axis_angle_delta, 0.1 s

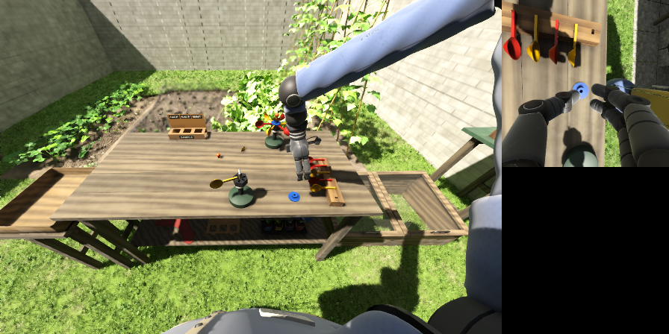R 632 -254 976, -19 -23 -95, -98 9 18, 18, tips 0 -21 177, 15 20 178, -15 20 178. Base. Camera 139 -9 1509, 72 -3 -70, -5 -100 0

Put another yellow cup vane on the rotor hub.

position: 0.4 -6.1 -2.2; rotation: -0.19 0.04 -0.98 2.3; gripper: 1.8; thumb: 0.0 0.0 0.0; index: 0.0 0.0 0.0; middle: 0.0 0.0 0.0
base: 0.0 0.0 0.0
